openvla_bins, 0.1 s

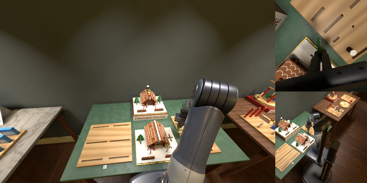R 336 277 735, 3 77 63, 93 21 -30, 8. Base. Camera 782, 0 -81 -59

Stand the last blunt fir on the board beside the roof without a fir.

116 134 123 129 111 115 15 128 128 128
